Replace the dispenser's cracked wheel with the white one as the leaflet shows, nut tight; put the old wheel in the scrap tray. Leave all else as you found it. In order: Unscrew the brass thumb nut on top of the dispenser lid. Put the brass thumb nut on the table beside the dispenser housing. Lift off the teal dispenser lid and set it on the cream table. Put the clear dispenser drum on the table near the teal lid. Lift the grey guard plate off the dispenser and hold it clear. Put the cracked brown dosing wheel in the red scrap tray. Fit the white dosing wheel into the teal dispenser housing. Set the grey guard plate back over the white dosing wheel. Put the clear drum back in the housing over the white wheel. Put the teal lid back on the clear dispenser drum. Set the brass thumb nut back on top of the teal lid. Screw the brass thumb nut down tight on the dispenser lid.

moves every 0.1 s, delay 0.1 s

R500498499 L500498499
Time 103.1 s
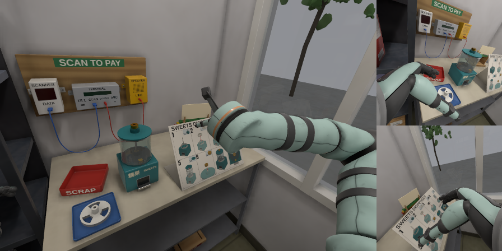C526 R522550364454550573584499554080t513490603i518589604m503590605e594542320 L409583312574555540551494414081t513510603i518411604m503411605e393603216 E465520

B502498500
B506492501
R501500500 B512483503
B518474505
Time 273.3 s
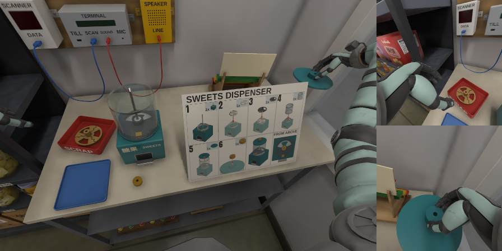C549 R622578390457589515533500594032t512516604i518561605m503560605e601576305 L408572315525582551590500456046t513490605i518432605m503431605e370558230 E481542

R476450492500497501500
R466458490500497500500
R457467488500496500500
R451479486500496501500
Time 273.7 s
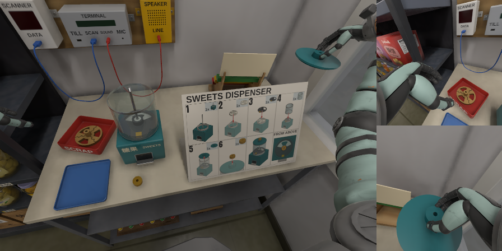C549 R610559386456589513529500596032t512516604i518561605m503560605e599569309 L408572315525582551590500456046t513490605i518432605m503431605e370558230 E481542

R447488485500497501500e487516504
R446494485500497501500e487517502
R446497485500497501500e491514500
R446499485499497501500e493512499
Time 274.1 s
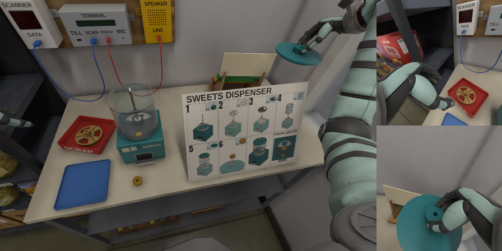C549 R588554381456589512525499597032t512516604i518561605m503560605e595575310 L408572315525582551590500456046t513490605i518432605m503431605e370558230 E481542

R445499484499496501500e493509501
R445499485e493506502
R446499485500497501500e492503503
R446499485500496501500e491501505
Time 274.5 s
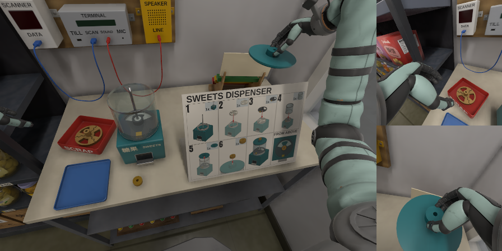C549 R564554375456589510522500598032t512516604i518561605m503560605e593578310 L408572315525582551590500456046t513490605i518432605m503431605e370558230 E481542

R446499484499496501500e489499507
R445499484499497501500e486497509
R446498485500497501500e483495510
R446498485500497501500e480495511
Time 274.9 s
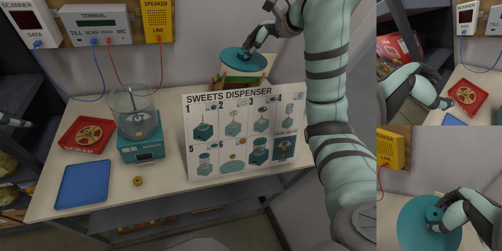C549 R541554368456589508517500598032t512516604i518561605m503560605e589577313 L408572315525582551590500456046t513490605i518432605m503431605e370558230 E481542

R445499484499497501500e477494513
R446499484499497501500e474494513
R446498485500497501500e471494512
R446498485500497501500e467492512
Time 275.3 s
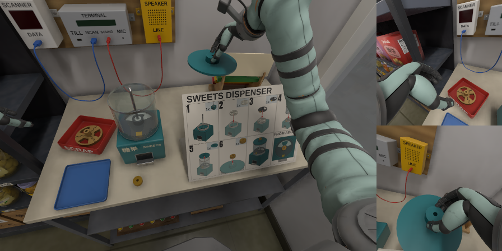C549 R518555362455589506514500599032t512516604i518561605m503560605e580574318 L408572315525582551590500456046t513490605i518432605m503431605e370558230 E481542

R445499484500497501500e464494511
R446499484500496501500e461495509
R446498484e459495506
R447499484500497501500e458495503
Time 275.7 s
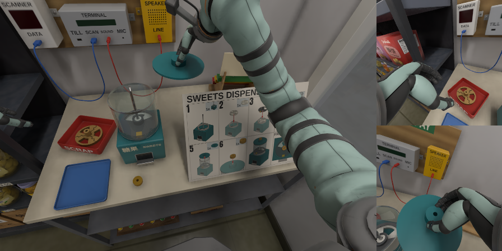C549 R494555356455589504509500600032t512516604i518561605m503560605e565569323 L408572315526582551590500456046t513490605i518432605m503431605e370558230 E481542

R448500484500496501500e458497501
R453502485499497501500e460500498
R459504487499497501500
R467507489
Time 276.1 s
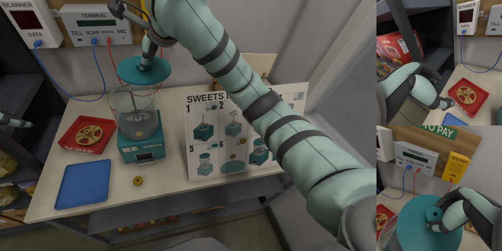C549 R473556351455589502506500600032t512516604i518561605m503560605e548567324 L408572315526582551590499456046t513490605i518432605m503431605e370558230 E481542

R476511490
R487513492500499501500
R496513495
R501508497500499501500
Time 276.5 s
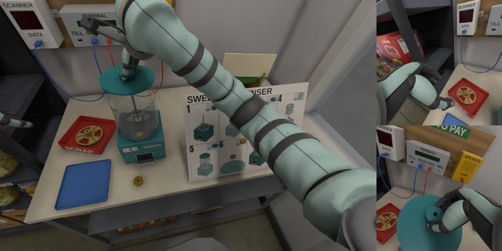C549 R463561348455589501504500600032t512516604i518561605m503560605e540570322 L408572315526582551590499456046t513490605i518432605m503431605e371558230 E481542

hold
hold
hold
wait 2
R503498499
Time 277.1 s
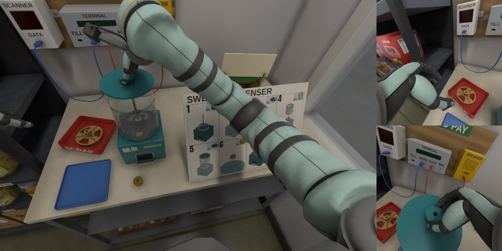C549 R463563347454589501503500600032t512516604i518561605m503560605e540572322 L408572315526582551590499456046t513490605i518432605m503431605e370558230 E481542

hold
hold
hold
R502499499501500499500
R502500498501500498500
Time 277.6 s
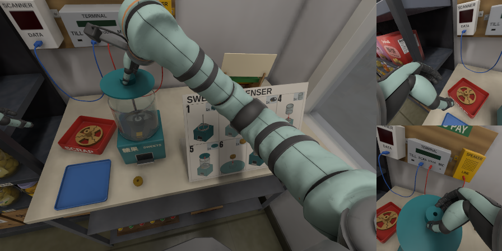C549 R464563348454589501503501600032t512516604i518561605m503560605e541572322 L408572315526582551590499456046t513490605i518432605m503431605e370558230 E481542

R502501498501500498500
R501501498501500497500
R501502498
R502503498
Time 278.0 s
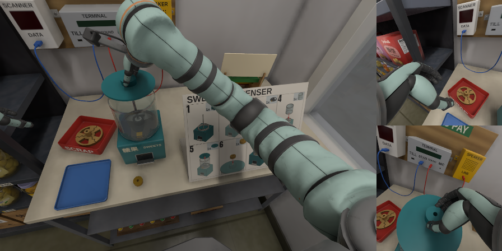C549 R464564347457590502503499600032t512516604i518561605m503560605e540572322 L408572315526582551590499456046t513490605i518432605m503431605e370558230 E481542

R502504499
R502503499
R502503499
R502504499
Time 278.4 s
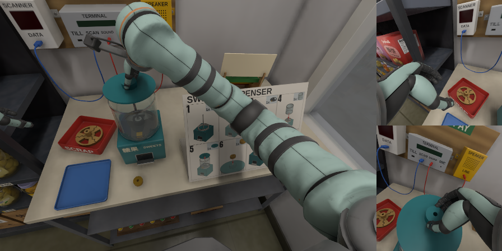C549 R464567347458591502503499600032t512516604i518561605m503560605e541573321 L408572315526582551590499456046t513490605i518432605m503431605e370558230 E481542

R501504499t501519495m501493498
R501504499
R502503499
R502503499
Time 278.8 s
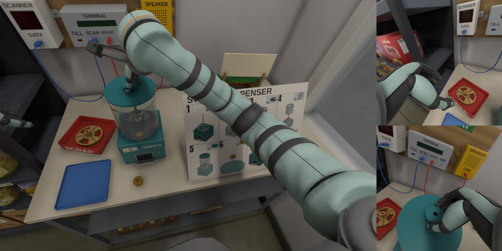C549 R464569347458591502503499600032t512516604i518561605m504560605e541575321 L408572315526582551590499456046t513490605i518432605m503431605e370558230 E481542

R502504499
R502504499
R502504499
R502503499
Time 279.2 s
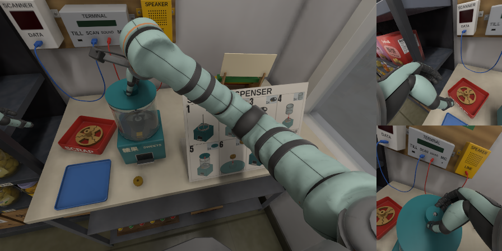C549 R464572347458591502503499600032t512516604i518561605m504560605e542577320 L408572315526582551590499456046t513490605i518432605m503431605e370558230 E481542

R502503499e499506497
R502504499
R502503499
hold
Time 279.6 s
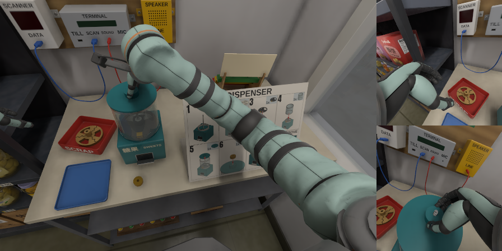C549 R464574347458591502503499600032t512516604i518561605m504560605e542579319 L408572315526582551590499456046t513490605i518432605m503431605e370559230 E481542

hold
Rt501514497i499491498m500495498
Rt500505500i500497500m500498500
Rt500499500i500501500m500501500
Rt500499500i500501500m500501500
R501499499t500499500i500502500m500502500
Rt500498500i500502500m500503500
Rt500495500i500506500m500507500
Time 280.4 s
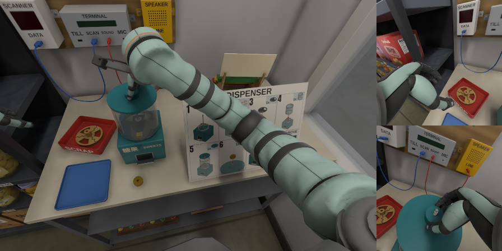C549 R464575347458591502503499600036t512514604i518563605m504562605e542579319 L408572315526582551590499456046t513490605i518432605m503431605e370559230 E481542

Rt500490500i500510500m500513500
Rt500492500m499514500
Rm499512500
Rm499508500
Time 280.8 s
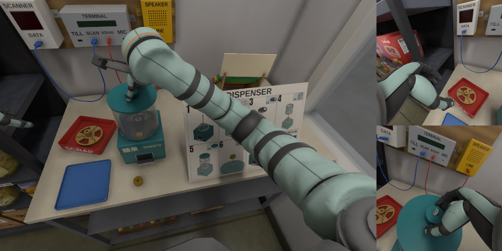C549 R464575347458591502503499600055t512506604i518572605m504574605e542579319 L408572315526582551590499456046t513490605i518432605m503431605e370559230 E481542

hold
R502497499m499502500
R506489499m499500500
R511480497500498500500m500496500
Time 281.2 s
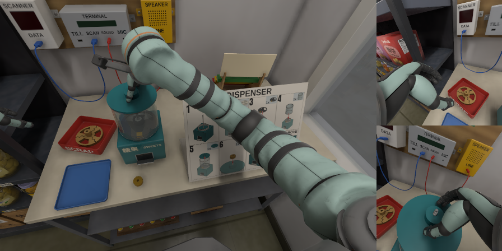C549 R464574347458591502503499600059t512505604i518573605m503580605e542579319 L408573315526582551590499456046t513490605i518432605m503431605e370559230 E481542

R517477488501493498500m501495500
R521477478503487496500m501495500
R522480472504484496500
R522484469503483496500e523487507
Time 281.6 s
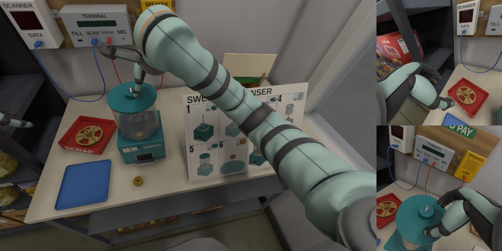C549 R471565341461592500489496599057t512504604i518573605m504575605e547575322 L408572315526582551590499456046t513490605i518432605m503431605e370559230 E481542

R519492467503483495500e524486506
R515501465503483495500
R509511466503483495500
R503521468502483495500
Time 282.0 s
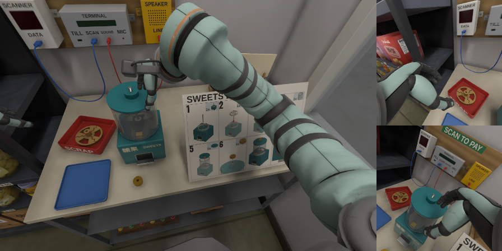C549 R478564326468595496465492593056t512504604i518573605m504574605e556570324 L408572315526582551590499456046t513490605i518432605m503431605e370558230 E481542

R498527473502483496500e495534488
R495530478503483496500e490542483
R493532481503483495500e490543479
R492533484503483495500e491541475
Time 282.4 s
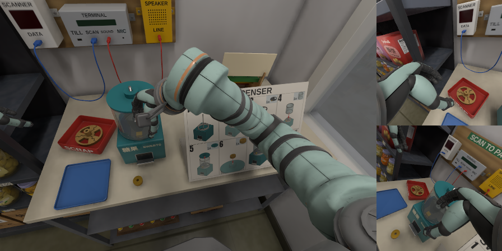C549 R477576315476597493441491581056t512504604i518573605m504574605e555583319 L408572315526582551590499456046t513490605i518432605m503431605e370558230 E481542

R491534486503484496500
R490535488504484496500
R490535490504484496500
R490536492503484496500e500526476
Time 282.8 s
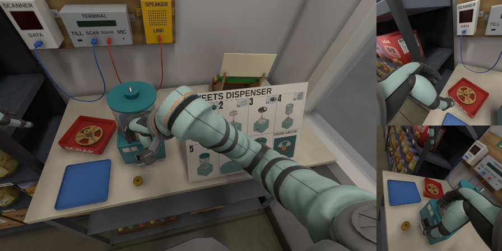C549 R473592310484599493423492563056t512504604i518573605m504574605e552599308 L408572315526582551590499456046t513490605i518432605m503431605e370558230 E481542

R490536494503483496500e501521479
R490535494504483496500e502516483
R491535496504484496500
R492535497503484496500
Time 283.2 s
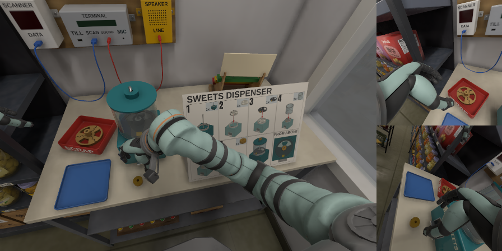C549 R468609308492600495409495541056t512504604i518573605m504574605e552608299 L408572315526582551590499456046t513490605i518432605m503431605e370558230 E481542

R493533498503485497500
R495529499503487497500
R496524500503489497500
R498519501502491498500
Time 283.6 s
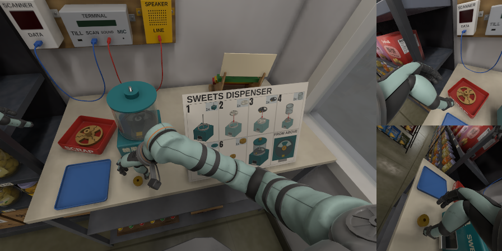C549 R465624307499600498402499521056t512504604i518573605m504574605e554611296 L408572315526582551590499456046t513490605i518432605m503431605e370558230 E481542

R500510500501495499500
hold
hold
hold
R500507501500500501500t501505500i500495500m500495500
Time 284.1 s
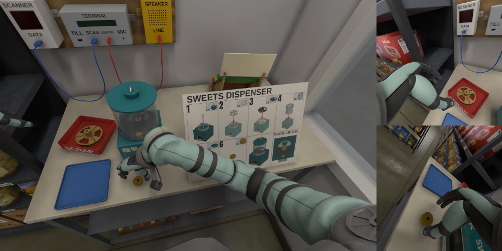C549 R464628308501600500401501514056t512504604i518573605m504574605e554612295 L408572315526582551590499456046t513490605i518432605m503431605e370558230 E481542

R499515503e501507491
R500517502i500495500m500495500
R501515501t500505500i500495500m500495500
R501513500t500505500i500495500m500495500
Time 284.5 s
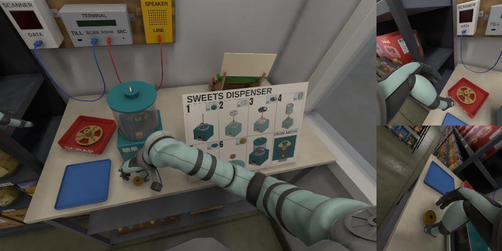C549 R464633309500600500401500514048t513509604i518569605m504569605e554614293 L408572315526582551590499456046t513490605i518432605m503431605e370558230 E481542

R501509499i500495500m500495500
R501504499t500504500i500495500m500495500
Rt500504500i500495500m500495500
Rt500504500i500495500m500495500
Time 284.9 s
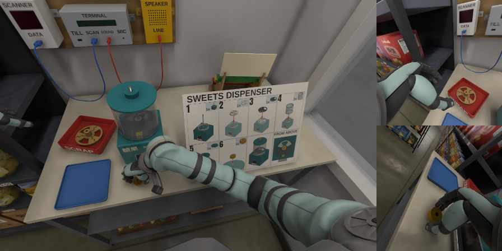C549 R464638309500600500401500514037t513513604i518563605m504564605e555615291 L408572315526582551590499456046t513490605i518432605m503431605e370558230 E481542

Rt500504500i500495500m500495500
Rt500504500i500495500m500496500
Rt500504500i500494500m500495500
Rt500504500i500499500m500495500
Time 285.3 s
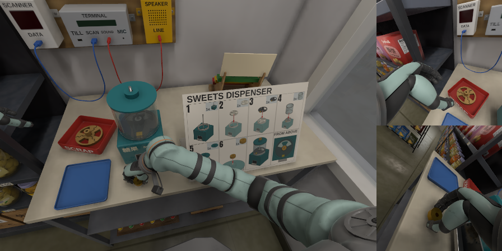C549 R464638309500600500401500514028t513517604i518558606m504558605e555615291 L408572315526582551590499456046t513490605i518432605m503431605e370558230 E481542

R500499500t500499500m500498500
Rt500507499i500495499
Rt501513497i499491498m500498499
Rt501511498i499493498m500499499
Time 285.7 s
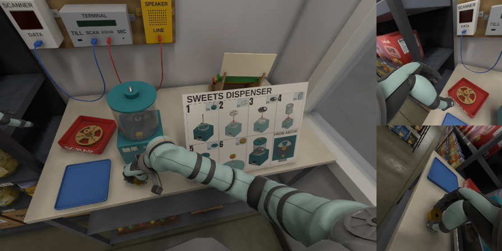C549 R464638309500600500401500514026t513517605i518556606m504556605e555615291 L408572315526582551590499456046t513490605i518432605m503431605e370558230 E481542

Rt501511498i499493498m500498499
Rt501512498m500497499
R501498499i500492498
R501496499t501512497
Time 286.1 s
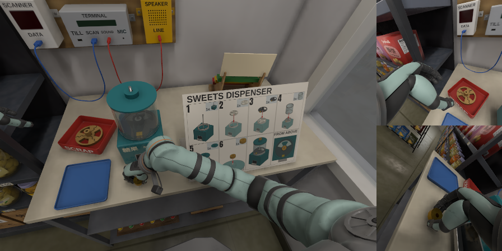C549 R464638309500600500401500514024t513519605i517555605m504556605e555615291 L408572315526582551590499456046t513490605i518432605m503431605e370558230 E481542

R501493499
R501489500t500512497
R501485500t500512497i499491497m500496498
R501475500500496500500t501513497
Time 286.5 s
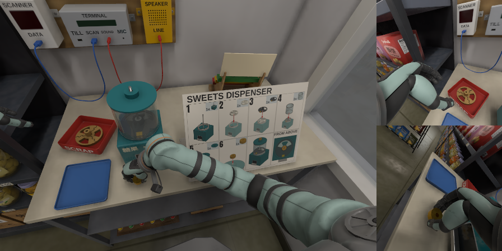C549 R464635309500600500401500514024t513520604i518555606m503557605e555614292 L408572315526582551590499456046t513490605i518432605m503431605e370558230 E481542

R501460500500490500500t501514496i499490497m500495498
R501451501500485500500t501516496i500490497
R501449502500483500500e489472530
R500449503500483500500e488469528
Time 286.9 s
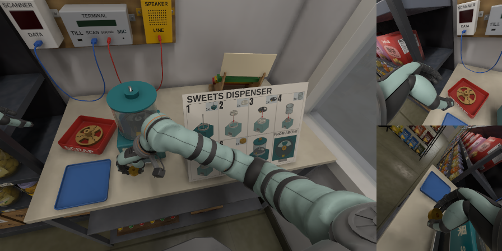C549 R464618309500600500400500498023t512520604i518555605m503556605e552607301 L408572315526582551590499456046t513490605i518432605m503431605e370558230 E481542

R499449503500483500500e487465528
R498448504500483500500e486462527
R498449505499483500500e485461524
R497450508499483500500e484460520
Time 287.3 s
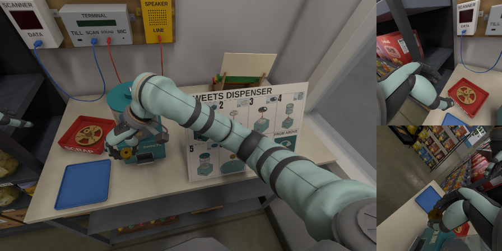C549 R463596311500600500404500472023t512520604i518555605m503556605e547592313 L408572315526582551590499456046t513490605i518432605m503431605e370558230 E481542

R497451511500483500500e483459517
R497452515500483500500
R498455521500483500500
R499461528500484501500
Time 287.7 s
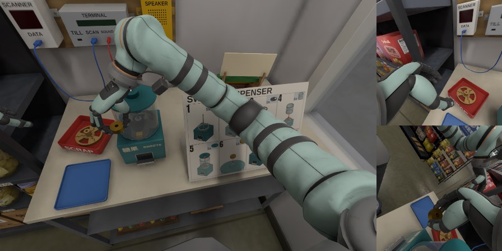C549 R461575317501600500415500448023t512520604i518555605m503556605e540573321 L408572315526582551590499456046t513490605i518432605m503431605e370558230 E481542

R501469534500485501500
R504477536500485500500
R505485535501487500500
R506492532501489500500
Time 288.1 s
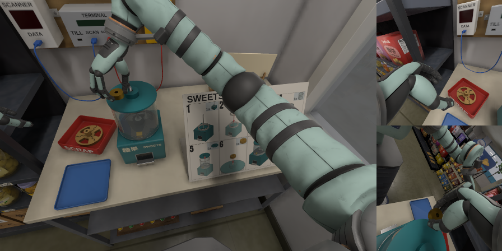C549 R461563332500600499429499429023t512520604i518555605m503556605e533556323 L408572315526582551590499456046t513490605i518432605m503431605e370558230 E481542

R506496528501490500500t502515496
R505498523501492500500
R505499517501494500500
R504499511501496500500
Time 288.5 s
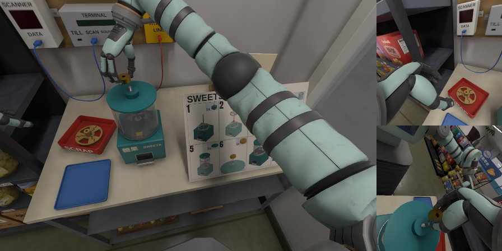C549 R463562344499600499440499420023t512520604i518555605m503556605e526545321 L408572315526582551590499456046t513490605i518432605m503431605e370558229 E481542

hold
hold
hold
hold
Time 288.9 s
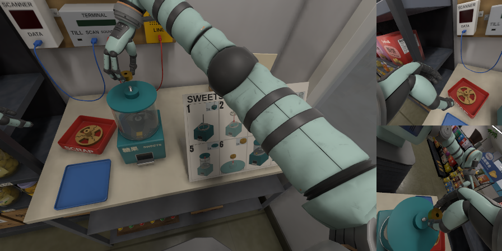C549 R463562346500600500442499419023t513520604i518555605m503556605e523542320 L408572315526582551590499456046t513490605i518432605m503431605e370558229 E481542

hold
R503500498
hold
hold
hold
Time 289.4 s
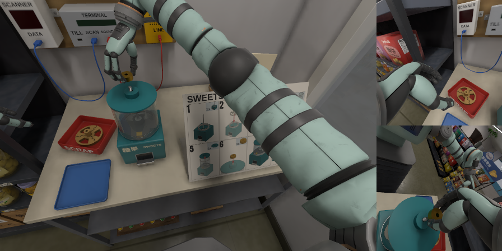C549 R463562346500600500442500419023t513520604i518555605m503556605e524543320 L408572315526582551590499456046t513490605i518432605m503431605e370558229 E481542

R502499498
R502501498
R503503498
R503503498
R502503498
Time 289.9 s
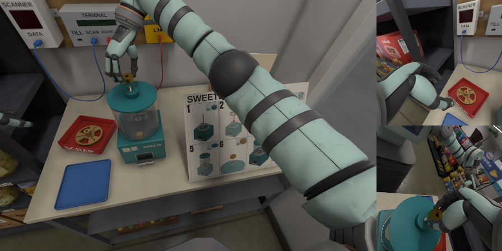C549 R464563346500600500442500419023t513520604i518555605m503556605e525544320 L408572315526582551590499456046t513490605i518432605m503431605e370558229 E481542

R502503498
R502503498
R503503498
R503503499
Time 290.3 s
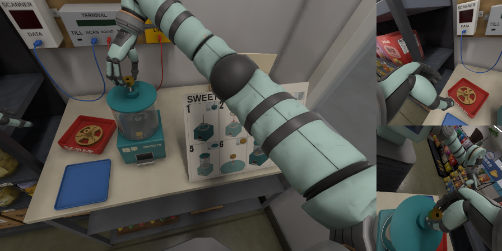C549 R464565346500600500442500419023t513520604i518555605m503556605e525546321 L408572315526582551590499456046t513490605i518432605m503431605e370558229 E481542

R502503499
R502504499
R502504498
R502503498
